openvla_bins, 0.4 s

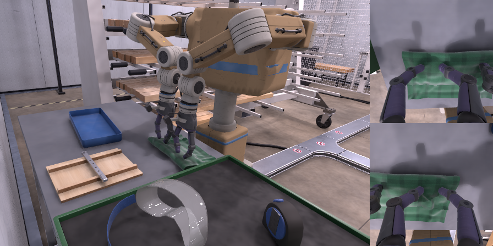R -86 56 979, -13 94 32, -57 -33 75, 30, tips 0 -24 146, 0 23 147. L -10 101 876, -13 94 31, -57 -33 75, 29, tips 0 23 146, 0 -22 146. Base. Camera 459, 5 -93 -37

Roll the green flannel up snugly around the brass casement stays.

120 129 122 128 128 128 62 128 128 128 128 128 128 120 129 123 128 128 128 60 128 128 128 128 127 128 128 128 128
